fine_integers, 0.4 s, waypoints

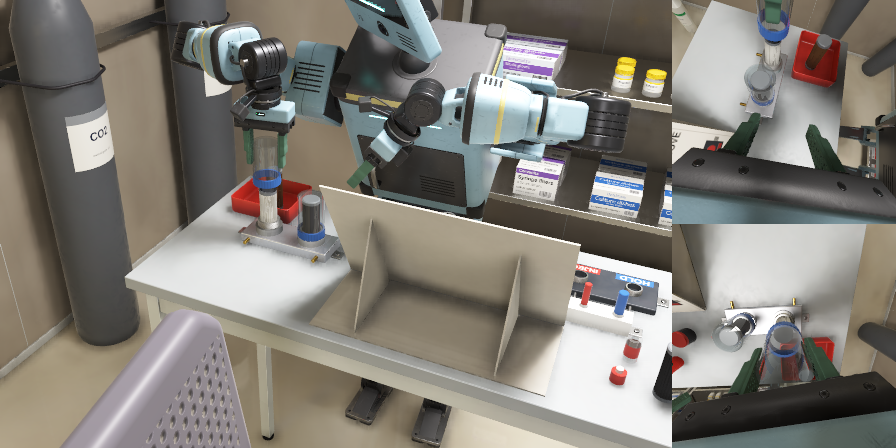R 467 -195 1069, 0 -1 -100, 16 -99 1, 56. L 413 -10 1052, 1 -57 -82, -100 -1 0, 64. Base. Camera 1594 436 1693, -79 -33 -52, -40 92 2
46690,-19451,106937,31229,2538,-32,5551,41265,-952,105228,18835,-18611,5943,6440,0,0,0

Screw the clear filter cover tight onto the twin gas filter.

46156,-19587,100058,31178,3679,641,4566,41155,-560,105231,18833,-18647,5860,6440,-9,12,0
